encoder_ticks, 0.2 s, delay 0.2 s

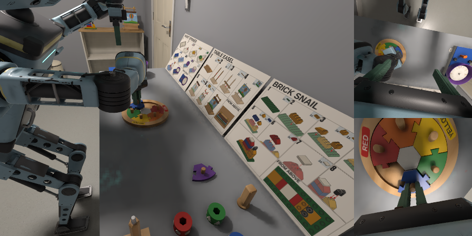R joints 116 14 -89 95 84 -89 -46, 485 -7 42, 1 0 -100, -81 -59 -1, 13. L joints 144 25 -77 99 116 -108 81, 431 86 314, 0 0 -100, 0 100 0, 110. Torso joints 353. Base. Camera 435 -776 488, 27 77 -58, 96 -29 7
3364,2212,1031,3124,3009,1030,1527,13,3691,2333,1172,3178,3367,821,2970,110,353,0,0,2048

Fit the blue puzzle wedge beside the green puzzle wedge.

3359,2214,1028,3127,3005,1033,1529,0,3691,2333,1172,3178,3367,821,2970,110,353,0,0,2048
